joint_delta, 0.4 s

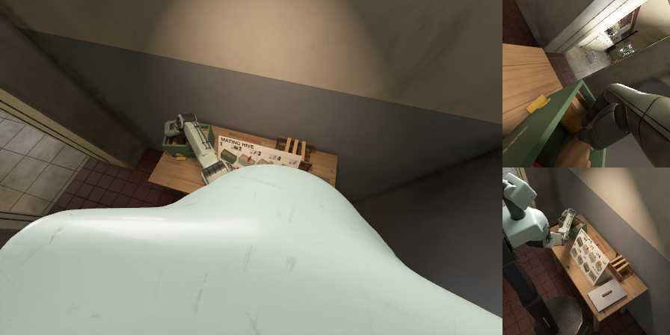R joints -45 33 55 28 -53 -75, 537 561 138, 36 11 -93, -23 97 3, 0, tips 20 43 148, 22 67 150, 7 52 90, -13 48 80. Torso joints 809. Base. Camera 88 15 966, 39 10 -91, 25 -97 0

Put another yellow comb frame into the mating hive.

R490515472497517504501t500501500i500501500m500500499r500500499
